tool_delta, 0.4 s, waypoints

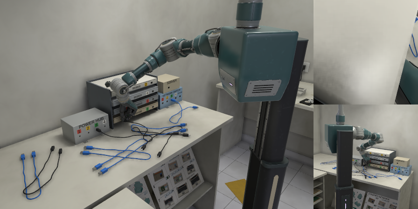R -182 583 1221, -28 96 -3, 62 20 76, 6, tips 10 36 123, 23 55 125, 7 58 126, -10 43 56, -22 42 51. Base. Camera 639, 0 38 92, 100 1 0

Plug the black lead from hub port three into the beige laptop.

R498499501500499500494t508534483i496483492m498481489r500500500l500500500 B499501500
